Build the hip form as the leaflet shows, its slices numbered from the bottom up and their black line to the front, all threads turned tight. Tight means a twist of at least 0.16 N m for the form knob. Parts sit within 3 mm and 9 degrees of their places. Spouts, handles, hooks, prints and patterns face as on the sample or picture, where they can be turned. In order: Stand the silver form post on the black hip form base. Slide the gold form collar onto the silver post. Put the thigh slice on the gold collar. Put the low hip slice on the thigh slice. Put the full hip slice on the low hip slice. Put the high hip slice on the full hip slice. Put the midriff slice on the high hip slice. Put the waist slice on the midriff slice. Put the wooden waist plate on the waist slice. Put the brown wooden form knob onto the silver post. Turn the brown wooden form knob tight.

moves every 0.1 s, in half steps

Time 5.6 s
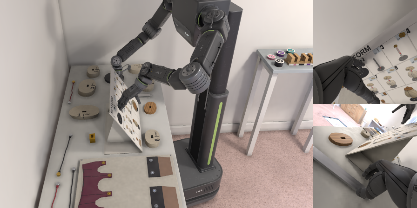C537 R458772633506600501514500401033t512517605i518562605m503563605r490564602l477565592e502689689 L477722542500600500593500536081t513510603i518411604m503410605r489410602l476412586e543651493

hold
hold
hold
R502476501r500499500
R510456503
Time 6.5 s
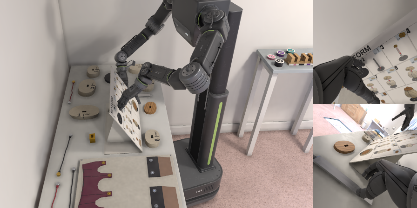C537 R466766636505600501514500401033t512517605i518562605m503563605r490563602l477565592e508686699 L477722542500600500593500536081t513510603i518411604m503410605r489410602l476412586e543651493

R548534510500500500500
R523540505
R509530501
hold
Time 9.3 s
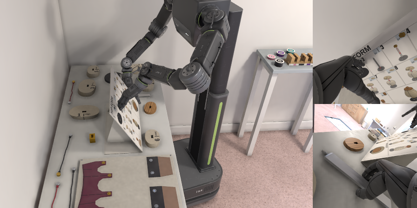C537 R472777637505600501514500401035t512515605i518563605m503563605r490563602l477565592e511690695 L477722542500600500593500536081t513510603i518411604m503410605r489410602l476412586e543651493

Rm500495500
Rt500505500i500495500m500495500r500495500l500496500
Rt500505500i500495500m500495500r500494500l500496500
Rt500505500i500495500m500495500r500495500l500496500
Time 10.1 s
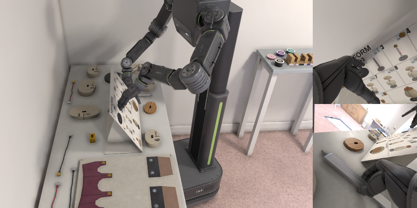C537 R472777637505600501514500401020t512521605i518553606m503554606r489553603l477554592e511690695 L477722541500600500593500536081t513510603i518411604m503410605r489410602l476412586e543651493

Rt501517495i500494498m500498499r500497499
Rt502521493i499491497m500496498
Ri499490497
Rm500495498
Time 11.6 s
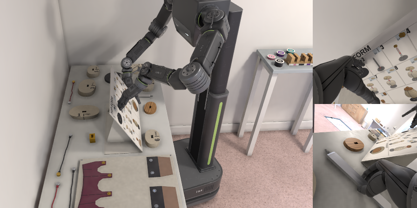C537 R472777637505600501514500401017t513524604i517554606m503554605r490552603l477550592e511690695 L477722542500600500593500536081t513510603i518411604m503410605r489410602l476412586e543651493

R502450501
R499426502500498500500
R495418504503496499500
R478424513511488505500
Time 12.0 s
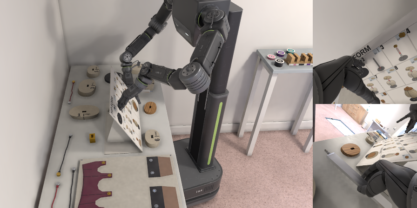C537 R472766638505600502516501401017t513524604i517554606m503554605r490552603l477550592e511686701 L477722542500600500593500536081t513510603i518411604m503410605r489410602l476412586e543651493

R461434521520478510500
R446448528527472514500
R438458533530468516500
R435462533530468516500
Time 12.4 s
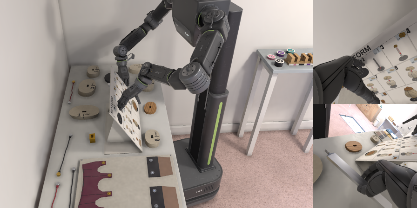C537 R462757643495599517530517406017t513524604i517554606m503554605r490552603l477550592e504681704 L477722542500600500593500536081t513510603i518411604m503410605r489410602l476412586e543651493

R436464536532466517500
R437464534532466517500
R437466534532466517500t498518494i500489496m501496499r500496498
R437466534532466517500e447472487
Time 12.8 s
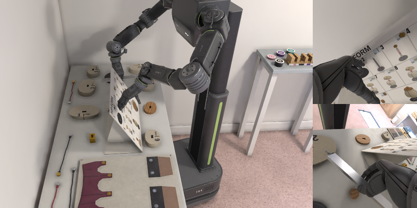C537 R451752649481593532545537419017t513524604i518554606m504554605r489552602l477550592e496677702 L477722542500600500593500536081t513510603i518411604m503410605r489410602l476412586e543651493

R437466534532466517500e443464489
R436466536532466517500e446464488
R437466534532468517500
R438466537532468517500
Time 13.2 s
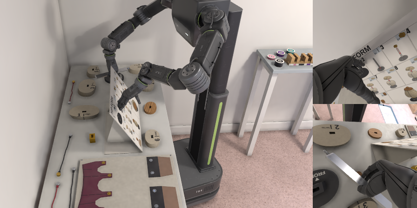C537 R440746655465584543555555437017t512524604i518554605m504554605r489553602l477550592e488672700 L477722542500600500593500536081t513510603i518411604m503410605r489410602l476412586e543651493

R439466535532468517500
R439466535532466517500
R438466537532466517500
R438466537532466517500
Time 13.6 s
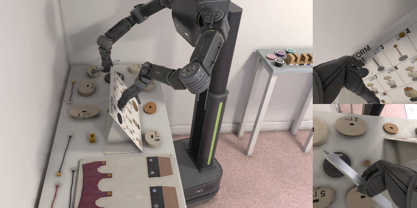C537 R428741662449571548559570459017t512524604i518554605m504554605r489553602l477550592e483669698 L477722542500600500593500536081t513510603i518411604m503410605r489410602l476412586e543651493

R438466537532466517500
R438466537532466517500
R438468537532466517500
R439468538532466517500
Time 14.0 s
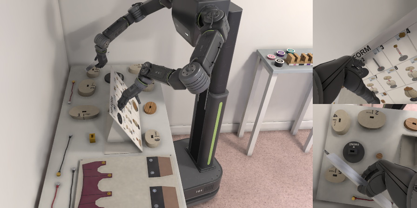C537 R417735668433557548557580485017t512524604i518554605m504554605r489553602l477550592e480666697 L477722542500600500593500536081t513510603i518411604m503410605r489410602l476412586e543651493

R438468537532468517500
R439468538532466517500
R438466540532466517500
R441468539532466517500
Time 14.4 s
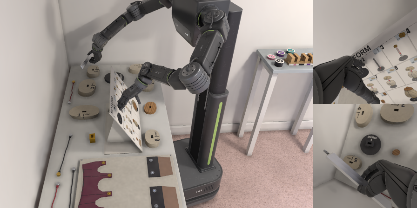C537 R405729674420541543550586510017t512524604i518554605m504554605r489553602l477550592e478664697 L477722542500600500593500536081t513510603i518411604m503410605r489410602l476412586e543651493

R444468538532468517500
R455474536533468515500
R469478532534468514500
R490484529537470513500
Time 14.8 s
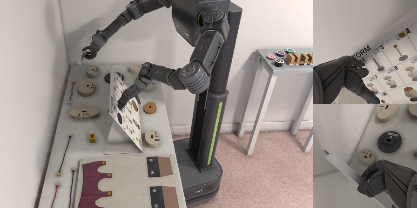C537 R397725680410527534539585535017t512524604i518554605m504554605r489553602l477550592e477662697 L477722542500600500593500536081t513510603i518411604m503410605r489410602l476412586e543651493

R509490524538472511500
R530498520540474510500
R545504518540476510500
R547504512533482508500
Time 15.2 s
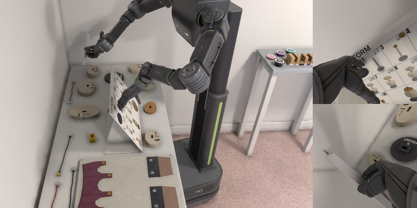C537 R401724683404515524526576559017t512524604i518554605m504554605r489553602l477550592e480662701 L477722542500600500593500536081t513510603i518411604m503410605r489410602l476412586e543651493

R541504506525486506500
R530502504520490502500
R526506492517490503500e521526501
R524506491515490502500e558566500
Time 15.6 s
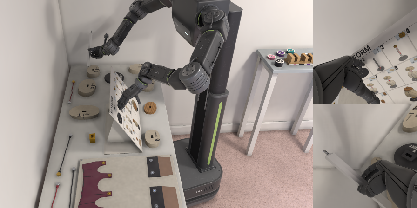C537 R406725683402510519521570569017t512524604i518554605m504554605r489553602l477550592e482663702 L477722542500600500593500536081t513510603i518411604m503410605r489410602l476412586e543651493

R536506503521490504500e597594503
R555506522532490505500t500517494r501496499e612594507
R568506530541486509500e607572509
R572508525543482510500e593552509
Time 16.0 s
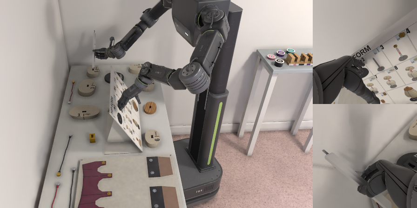C537 R414727685401505513514557581017t512524604i518553605m504554605r490553603l477550592e498677704 L477722542500600500593500536081t513510603i518411604m503410605r489410602l476412586e543651493

R571510517545480511500e580536511
R570510512544480508500e571526510
R570510512544480508500e566520510
R570510512544478508500e568516508
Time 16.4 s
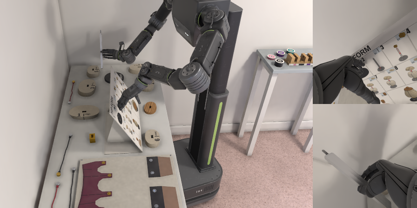C537 R425728687400499502501535594017t512524604i518553605m504554605r490553603l477550592e511682706 L477722542500600500593500536081t513510603i518411604m503410605r489410602l476412586e543651493

R569510514544478508500e568514508
R570510512544478508500e567514505
R567516513541480509500e563514501
R561526511540482508500t501518495i499490497e554516493
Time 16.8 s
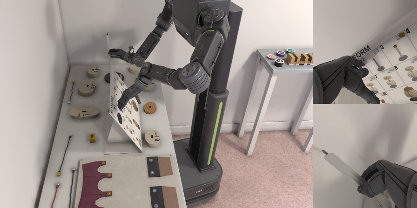C537 R436731689401496488488511599017t512524604i518553605m504554605r490553603l477550592e522684707 L477722542500600500593500536081t513510603i518411604m503410605r489410602l476412586e543651493

R549538508529486506500e541522478
R530548504519492504500e530528467
R515540502e516528465
R505526499e509518477
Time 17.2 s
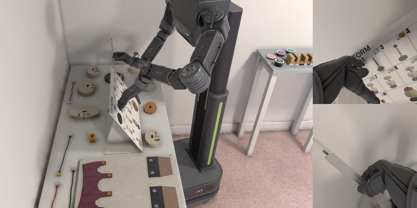C537 R441738689402495483483499599017t512524605i517554605m504554605r490553603l477550592e528688703 L477722542500600500593500536081t513510603i518411604m503410605r489410602l476412586e543651493

Re505508489
hold
hold
R502498501
R503500502
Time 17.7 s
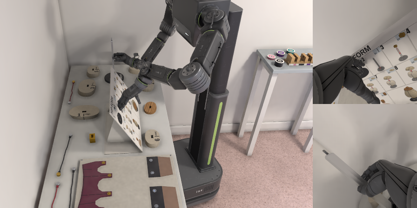C537 R441738689402495483483500599017t512524605i517554605m504554605r490553603l477550592e528689701 L477722542500600500593500536081t513510603i518411604m503410605r489410602l476412586e543651493

R502506504
R504510505e506506490
R503512507e511510486
R504512505e512510484
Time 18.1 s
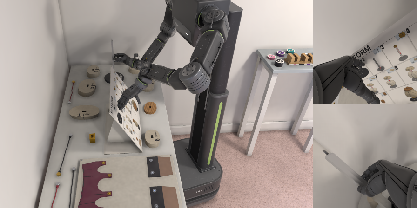C537 R441740690402495483483500599017t512524605i517554605m504554605r490553603l477550592e529690700 L477722542500600500593500536081t513510603i518411604m503410605r489410602l476412586e543651493

R502512504e509510485
R503512502e508510484
R502512501e506510483
R503512499501500498500e507510481
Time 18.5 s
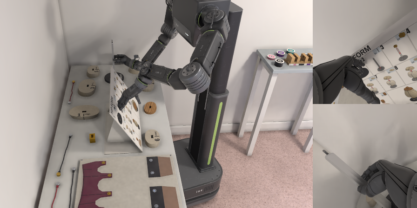C537 R442743690402495483483500599017t512524605i517554605m504554605r490553603l477550592e530692697 L477722542500600500593500536081t513510603i518411604m503410605r489410602l476412586e543651493

R502512497503500499500e505510480
R502512497t502518494m499496498r500496498e504512479
R502512497504500500500e502512478
R504512498
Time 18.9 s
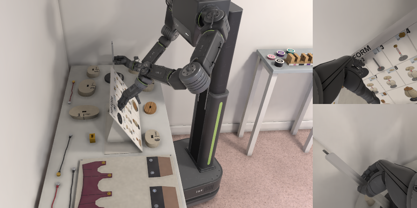C537 R441744690402495483483498599017t512524605i517554605m503554605r490553602l477550592e531694694 L477722542500600500593500536081t513510603i518411604m503410605r489410602l476412586e543651493

R504514498
R503514499
R503514499
R503512499
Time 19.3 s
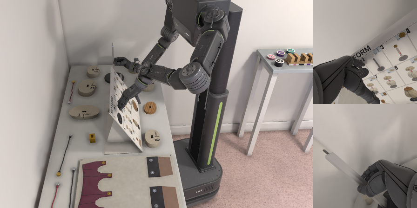C537 R442747690402495483483497598017t512524605i517554605m503554605r489553602l477550592e530695692 L477722542500600500593500536081t513510603i518411604m503410605r489410602l476412586e543651493

R503514499
R502514501
R502514501
R502510501
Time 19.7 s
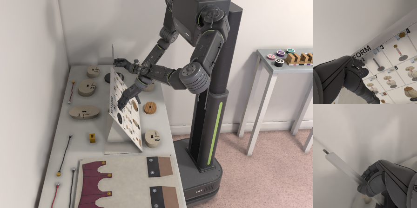C537 R442750690402495483483497598017t513524605i517554605m503554605r489553602l477550592e529696690 L477722542500600500593500536081t513510603i518411604m503410605r489410602l476412586e543651493

hold
R502498501
hold
R502498501
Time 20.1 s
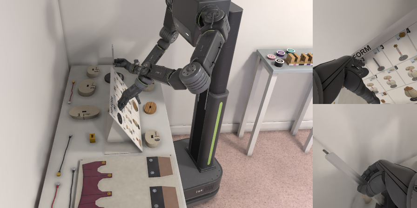C537 R442750690402496483483497598017t513524605i517554605m503554605r490553602l477550592e528696689 L477722541500600500593500536081t513510603i518411604m503410605r489410602l476412586e543651493

hold
hold
Rt500518495m501496499r500497499
hold
Rt500514496i500494499m501497499
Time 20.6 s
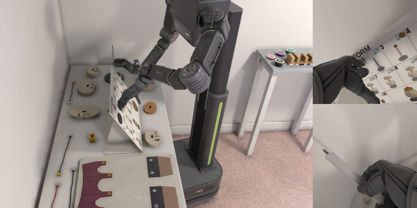C537 R442750690402496483483497598017t513524605i517554605m503554605r489553602l477550592e529696689 L477722542500600500593500536081t513510603i518411604m503410605r489410602l476412586e543651493

Rt499501500i501506501m500506501r501494497l501497499
Rt499482502i502521502m500517502r502482481l505487491
Rt499472500i502531499m501528501r502478463l506482476
Rt499470497i501528497m502529499r502483460l504487466
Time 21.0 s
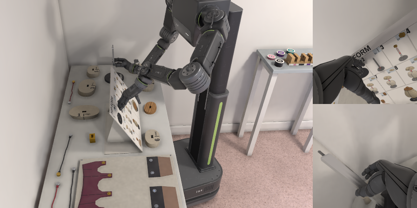C537 R442750690402496483483497598049t512510607i519573608m504569607r490539587l482537582e528696690 L477722542500600500593500536081t513510603i518411604m503410605r489410602l476412586e543651493

Rt501480496r501494472l501495469
Ri500507498m501510498r500503489l500501484
Rt501496499r500501496l500501493
Rr500501497
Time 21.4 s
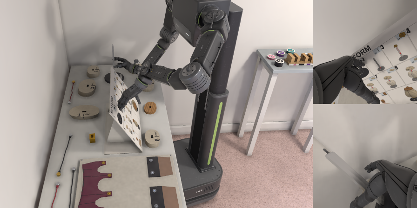C537 R442750690402496483483497598081t513490603i520589604m505589605r492534558l482533552e529696689 L477722541500600500593500536081t513510603i518411604m503410605r489410602l476412586e543651493

hold
Rl500500499
Rr500500499l500500499
hold
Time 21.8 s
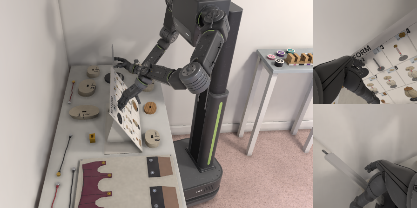C537 R442750690402496483483497598081t513489603i520589604m505590605r492534556l482533551e529696690 L477722542500600500593500536081t513510603i518411604m503410605r489410602l476412586e543651493

hold
hold
hold
hold
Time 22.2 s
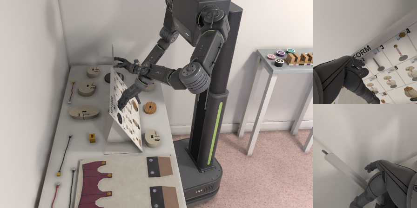C537 R442750690402496483483497598081t513489603i520589604m505590605r492534556l482533550e529696690 L477722542500600500593500536081t513510603i518411604m503410605r489410602l476412586e543651493

hold
hold
hold
hold
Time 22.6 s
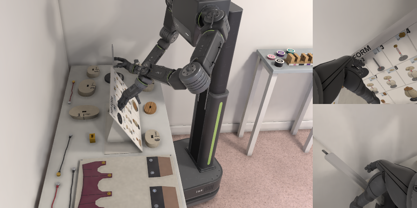C537 R442750690402496483483497599081t513489603i520589604m505590605r492534556l482533550e529696690 L477722542500600500593500536081t513510603i518411604m503410605r489410602l476412586e543651493

hold
hold
hold
hold
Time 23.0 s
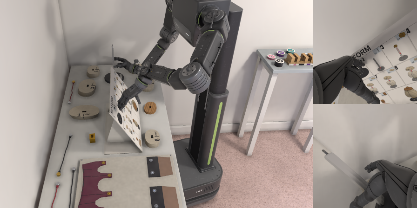C537 R442750690402496483483497599081t513489603i520589604m505590605r492534556l482533550e529696690 L477722542500600500593500536081t513510603i518411604m503410605r489410602l476412586e543651493

hold
hold
hold
hold
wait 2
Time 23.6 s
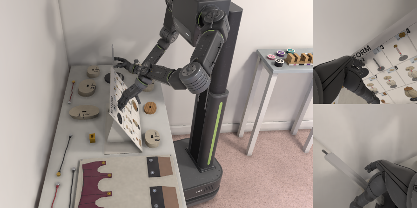C537 R442750690402496483483497599081t513489603i520589604m505590605r492534556l482533550e529696690 L477722542500600500593500536081t513510603i518411604m503410605r489410602l476412586e543651493

hold
hold
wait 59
R524490503 L509482485502502504500
R545476506e554490523 L516462465502504508500
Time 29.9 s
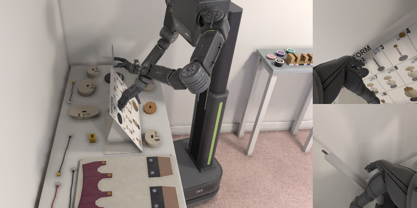C537 R442749690402496483483497599081t513489603i520589604m505590605r492534556l482533550e529696690 L477721541500600500594500535081t513510603i518411604m503410605r489410602l476412586e543651493

R559446510e583478541 L528438442505508515500
R559416510e601468545 L535422427506510518500
R546390509e597458552 L541412417506510520500
R534376506 L540408414508510521500
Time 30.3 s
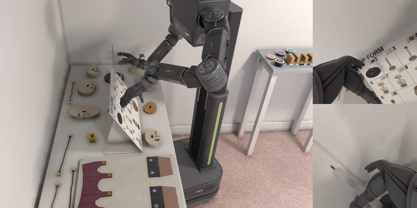C537 R451738691401496483483498599081t513489603i520589604m505590605r492534556l482533550e544691697 L481710530491600504595507531081t513510603i518411604m503410605r489410602l476412586e559642486

R523368505 L538408413508510521500
R519368504 L537408412508510521500
R519374504 L538408413508512521500
R517386503 L540408414508512521500
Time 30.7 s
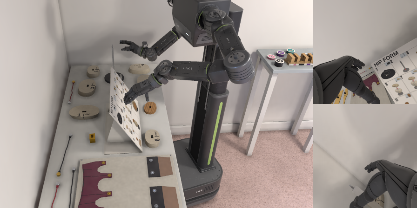C537 R455717692401497483483497599081t513489603i520589604m505590605r492534556l482533550e555682706 L487695516480597509595518526081t513510603i518411604m503410605r489410602l476412586e582632485

R515406502 L540408414508512521500
R511430502 L537408415508510521500
R506456501 L535414419507510519500
L531420425506508518500
